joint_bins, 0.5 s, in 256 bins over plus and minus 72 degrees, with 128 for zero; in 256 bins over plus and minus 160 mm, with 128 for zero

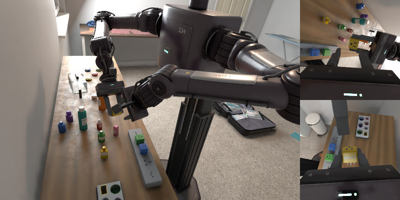R joints 77 54 -95 124 -40 0 -117, 381 -2 1022, 5 68 -73, 100 -1 6, 37. L joints 99 65 -112 131 -36 10 -19, 370 54 1063, 4 -69 -73, 6 -72 69, 50. Torso joints 824. Base. Camera 635 584 1480, -49 -70 -52, -85 52 11

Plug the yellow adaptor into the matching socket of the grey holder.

128 128 128 128 128 128 128 1 125 127 128 125 134 131 117 116 128 128 128 128
